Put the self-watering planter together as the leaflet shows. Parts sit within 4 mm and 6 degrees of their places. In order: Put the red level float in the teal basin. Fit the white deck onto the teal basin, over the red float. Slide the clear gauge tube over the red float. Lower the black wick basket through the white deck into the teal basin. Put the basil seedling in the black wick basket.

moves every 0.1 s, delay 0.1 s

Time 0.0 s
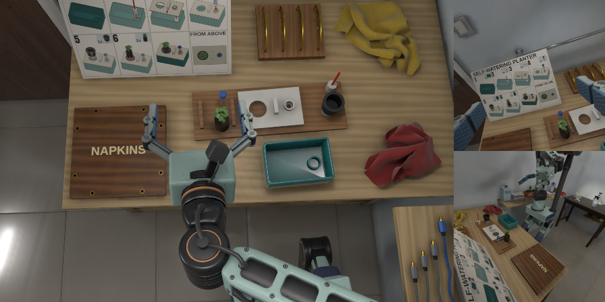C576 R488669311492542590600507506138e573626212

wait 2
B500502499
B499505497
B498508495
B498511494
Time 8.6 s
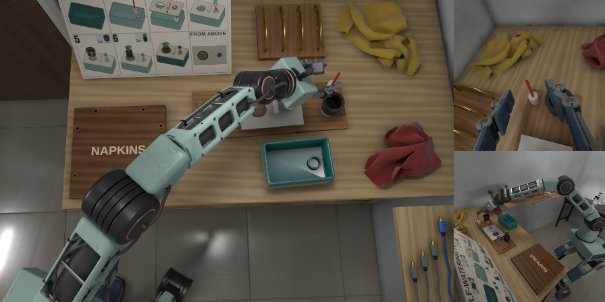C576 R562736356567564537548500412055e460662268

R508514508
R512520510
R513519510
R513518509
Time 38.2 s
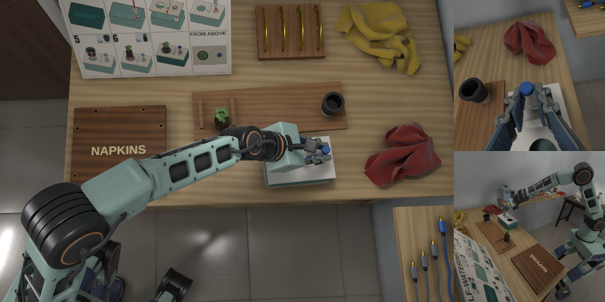C576 R557740310570570512516501401018e446644260

hold
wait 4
R500500500
R500499500499500500500
hold
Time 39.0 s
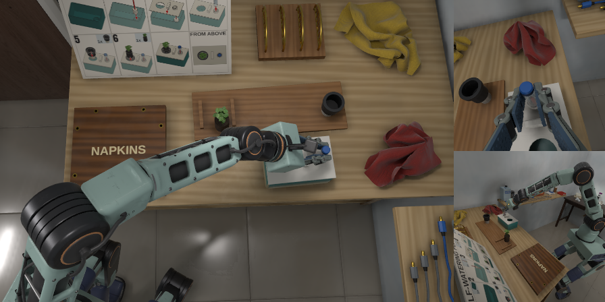C576 R557740309570570512516501401018e446644259

R500501500
R500503500
R500505500
R500506500
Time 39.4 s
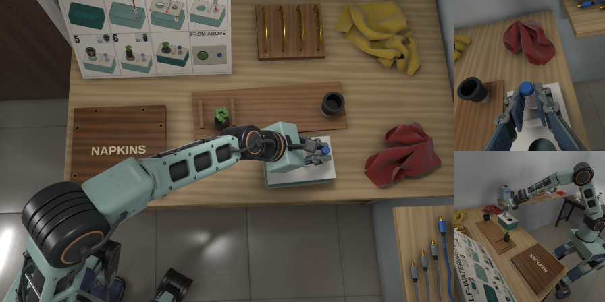C576 R557740310570570511516500401018e446644260

R500506500
R500505500
R500504500
hold
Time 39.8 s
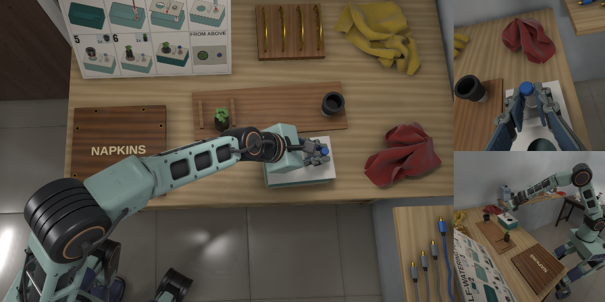C576 R557743309570570511516500401018e446646261

hold
R500502500500500501527
hold
hold
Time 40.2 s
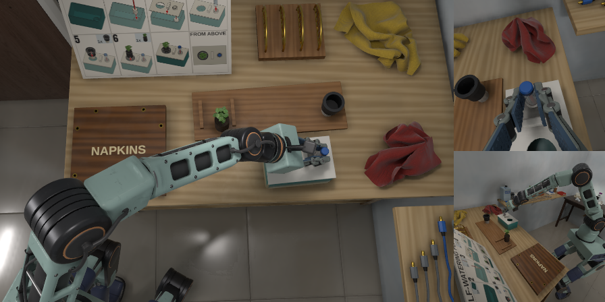C576 R557743309570571511516500401023e446646261

hold
hold
hold
R498499499
R488495498
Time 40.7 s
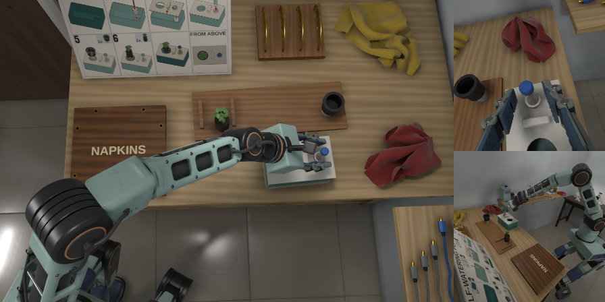C576 R557743309570571511516500401046e446646261

R478487499
R474476506500501500500
R479470515500502500500
R494473532
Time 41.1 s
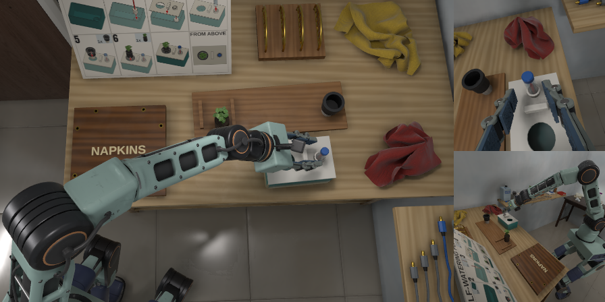C576 R549737310570570511516500401046e440641259

R511482546
R520496551499500501500
R519504548499499500500
R516507543
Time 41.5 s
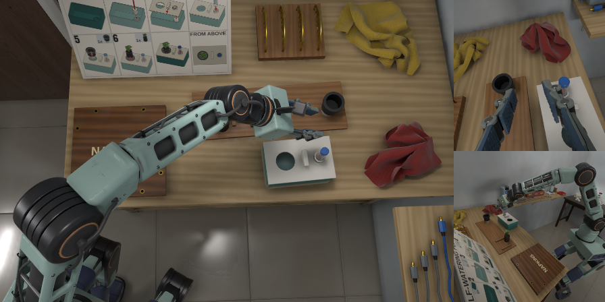C576 R551729327569571510514500401046e445646263

R513508536501499499500
R512510526
R510510515
R506506507
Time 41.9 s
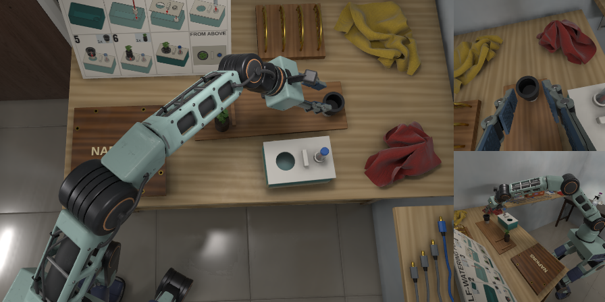C576 R557733343569571510515500401046e453660272

hold
hold
hold
R502505501500499500532
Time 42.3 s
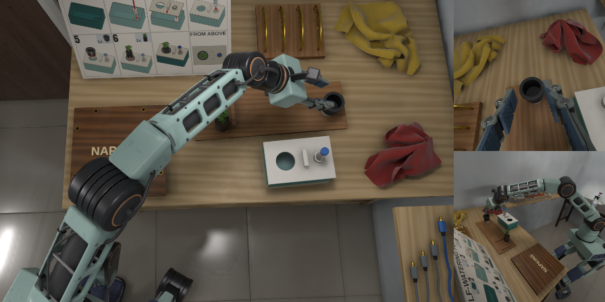C576 R559735345570571511515500401046e454662273

R505510502
R508515502500500500500
R510517502
R511518502
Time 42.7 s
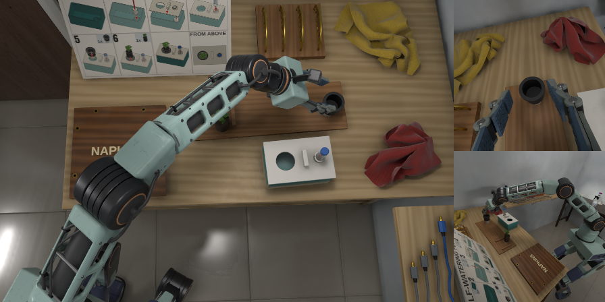C576 R560738345570571511516500401067e456665274

R511517502
R511515502
R510514502
R509511501
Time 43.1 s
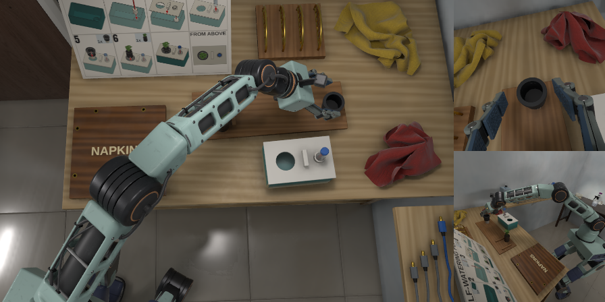C576 R565746346570571511516500401078e460672276

R507507501
hold
R501501500
hold
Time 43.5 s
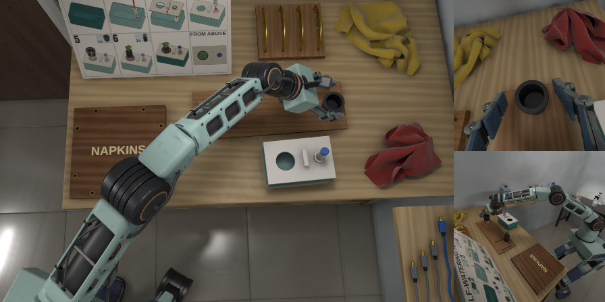C576 R568749347570571511516500401078e462676276

hold
R500500500500500500473
hold
hold
hold
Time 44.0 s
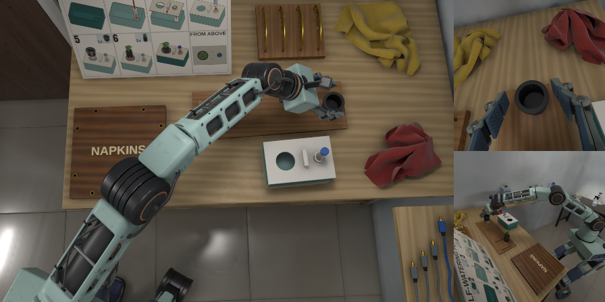C576 R568749346570571511516500401068e462676276

hold
hold
R499499499
R496491497
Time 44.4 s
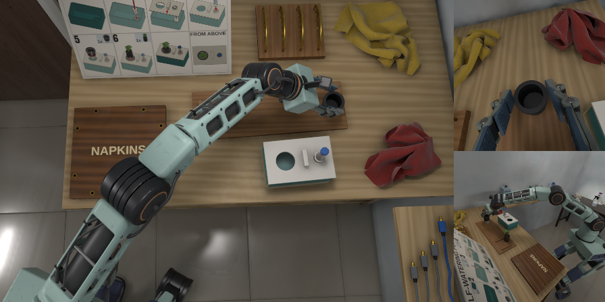C576 R568749346570571511516500401055e462676276

R491482494
R480475486
R471472478
R463469471
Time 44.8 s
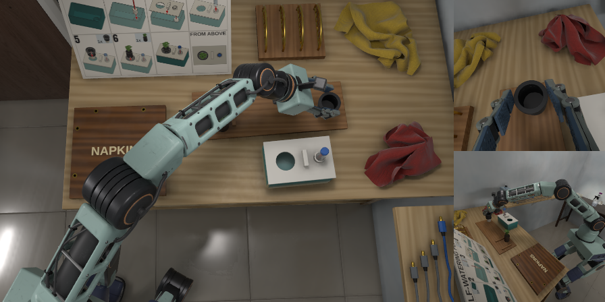C576 R562741342570570512516500401055e458667274

R460469468
R459472465
R460478464e463462472
R461486460
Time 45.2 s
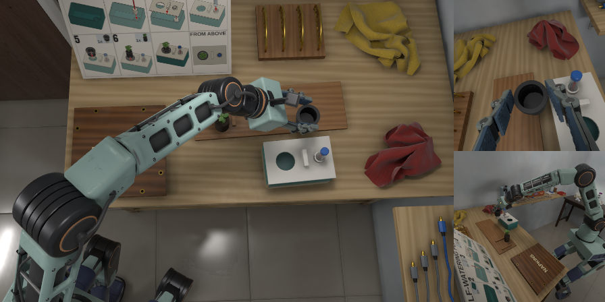C576 R545729328570570512516501401055e442645263

R465493460
R471498463
R477501469
R486506478
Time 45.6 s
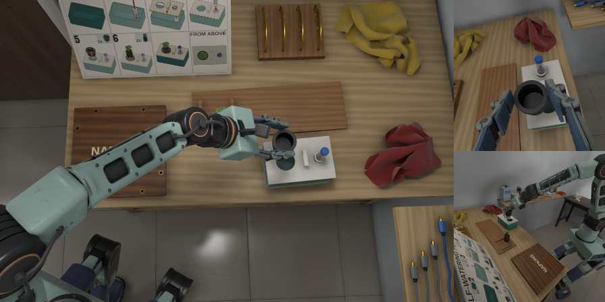C576 R531726312570570512516500401055e429633251

R494509486
R499507493
hold
hold
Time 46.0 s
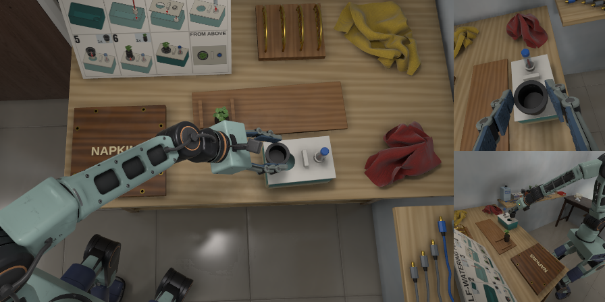C576 R528728306570571511516500401055e426631247

hold
R509501502
R517503503
R519506503
R515509502
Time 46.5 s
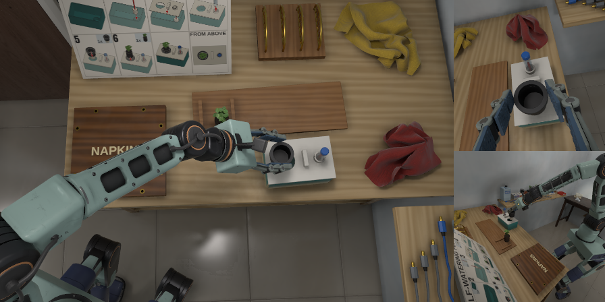C576 R532729307570571511516500401055e428632249

R508511501
R503514501
R500515500
R499517500
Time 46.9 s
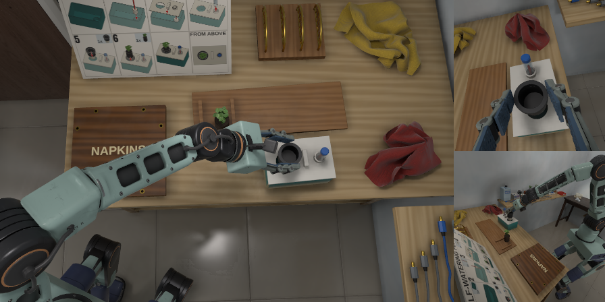C576 R536734308570571511516500401055e431635253

R499514500
R500510500
R500505500
R500502500
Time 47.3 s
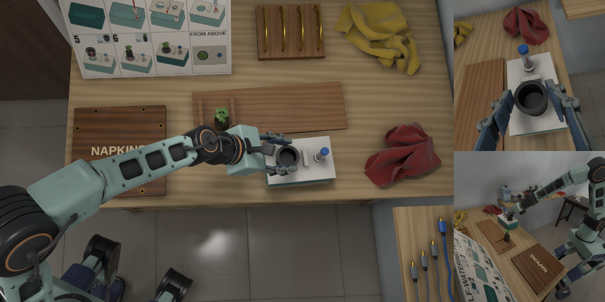C576 R536740308570571511516500401055e431637258

hold
hold
hold
R500502500
R500504500
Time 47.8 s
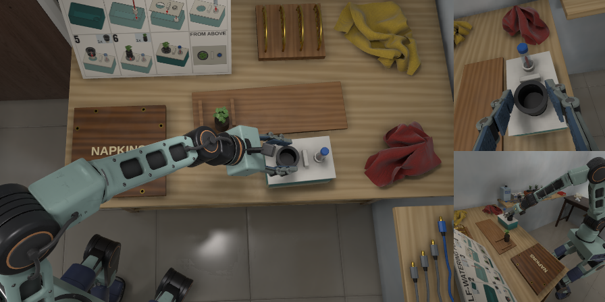C576 R536740308570571511516500401055e431638258

R500505500
R500504500
R500504500
R500505500
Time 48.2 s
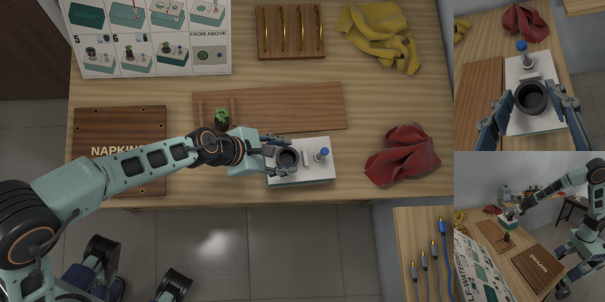C576 R536742308570571511516500401055e431639259

R500506500
R500506500
R500505500
R500505500
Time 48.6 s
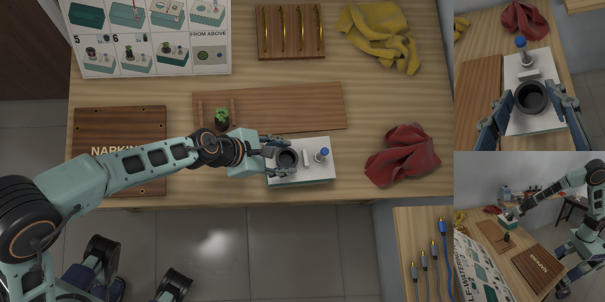C576 R536745308570571511516500401055e430640261

R499505500
R499506500
R500506500
R501505500
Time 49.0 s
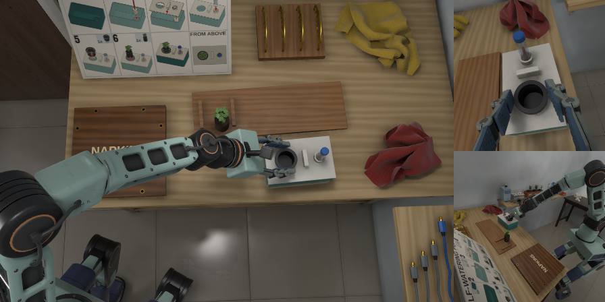C576 R536747308570571511516500401055e430641263

R500504500
R500503500
R500503500
R500502500
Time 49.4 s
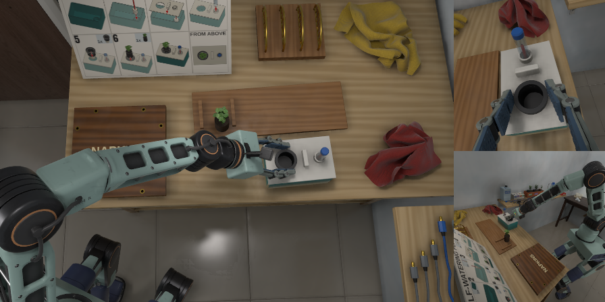C576 R536749308570571511516500401055e430642265

hold
R500502500
hold
hold
R500500500500500500500
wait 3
R500500500500500500513
hold
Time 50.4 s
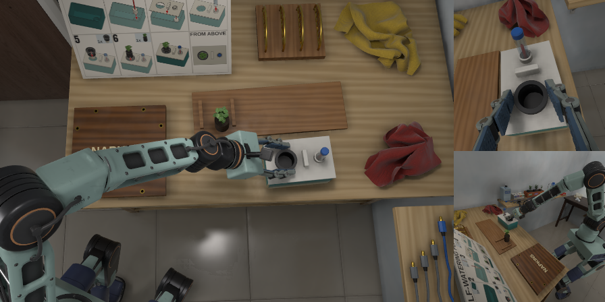C576 R536749308570571511516500401055e429643265

hold
hold
R497498501
R489492503
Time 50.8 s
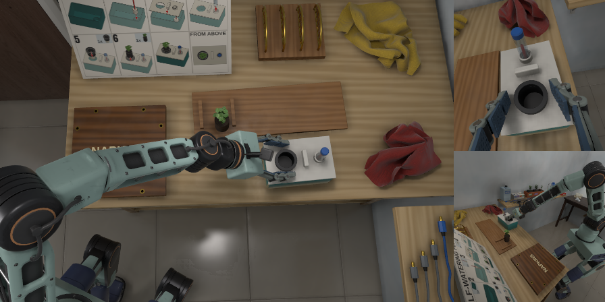C576 R536749308570571511516500401068e429643265

R479485507
R469481513
R461481518
R456481522
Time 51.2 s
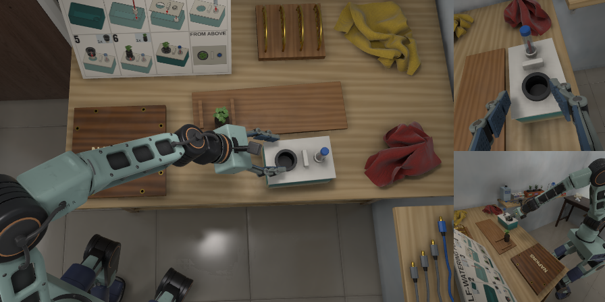C576 R527743311570570512516501401068e425638261

R454481524
R454484525
R454487526
R455494526
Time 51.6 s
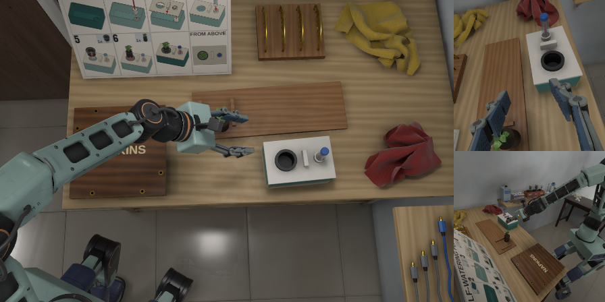C576 R507735321570570511516500401068e417634255

R459502524
R466509521
R475513517
R486515512
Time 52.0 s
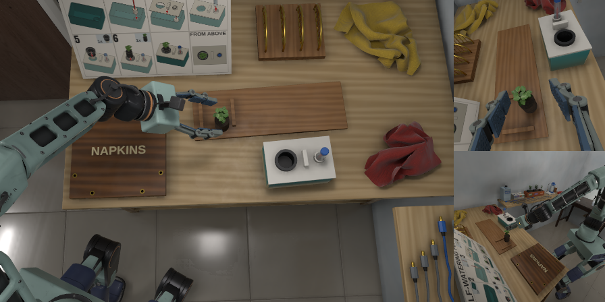C576 R489735331570571511516500401068e411635258

R495514507
R499508503
R500502501
hold
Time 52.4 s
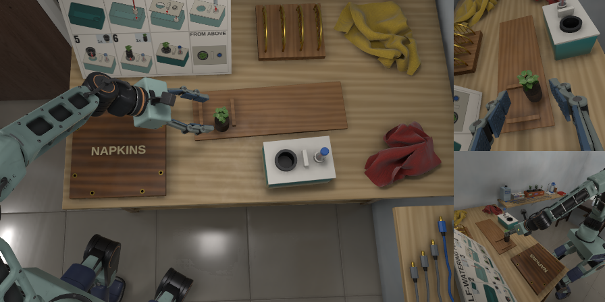C576 R486741335570571511515500401068e409638262

hold
R504508500500500500497
R509516501
R513521502
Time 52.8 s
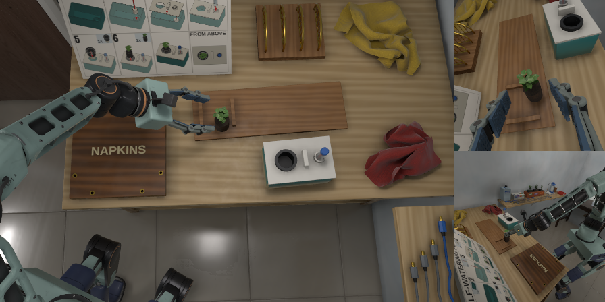C576 R487743335570571511515500401065e409639263

R514522502
R514520502
R512517502
R510512501
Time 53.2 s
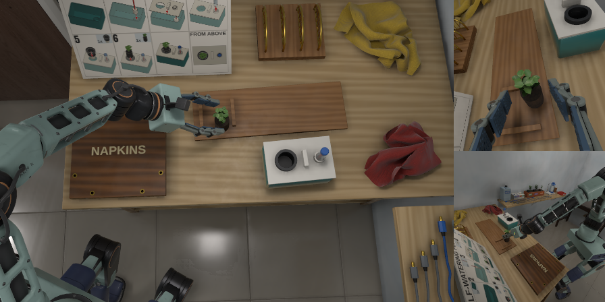C576 R493752336570571511515500401065e411644270

R508508501
R504504501
hold
hold
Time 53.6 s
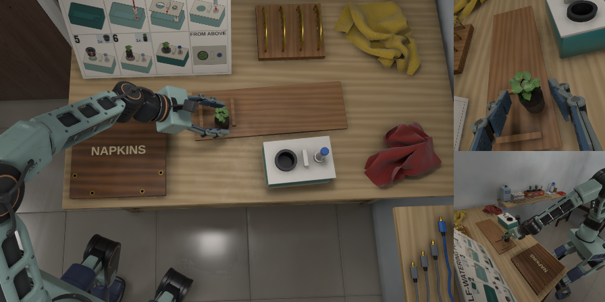C576 R495755336570571511515500401065e412647273

hold
R500500500500500500470
hold
hold
hold
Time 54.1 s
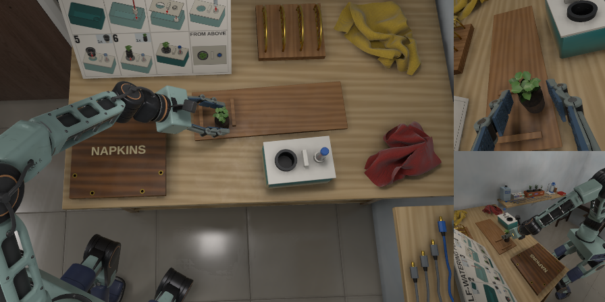C576 R495755336570571511515500401054e412647273

hold
hold
R502495498
R506486494e501492491
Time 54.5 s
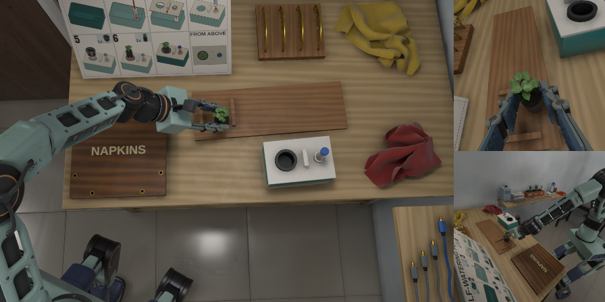C576 R495755336570571511515500401036e412647273

R514476487e505485483
R524469478e512480476
R534465470e516478471
R539464467e517479468
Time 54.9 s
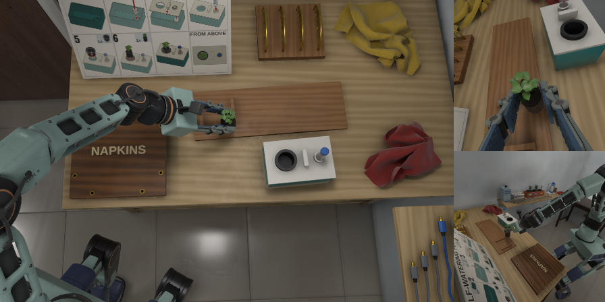C576 R501746331570571511515500401036e415641266

R541469466e518484472
R545476467e519489478
R544485470e518494486
R539494476e517499494
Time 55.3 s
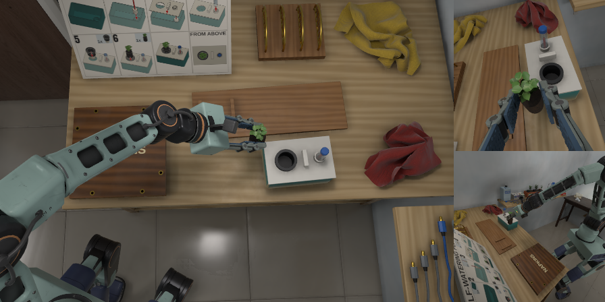C576 R520732316570571511516500401036e423634254

R532501482e515503500
R524507489e512506505
R515507495e508505506
R506504499e503503504
